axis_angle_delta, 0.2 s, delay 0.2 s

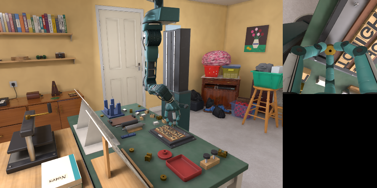R 52 211 41, 0 15 -99, 100 5 0, 20, tips 0 -17 152, 16 9 152, -16 9 152. Base. Camera 695 1041 526, -43 -86 -26, -89 45 -3

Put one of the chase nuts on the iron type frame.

position: 0.0 0.0 -0.4; gripper: 0.5; thumb: 0.0 0.8 -0.3; index: -1.0 -0.4 -0.4; middle: 1.1 -0.7 -0.6
base: 0.0 0.0 0.0
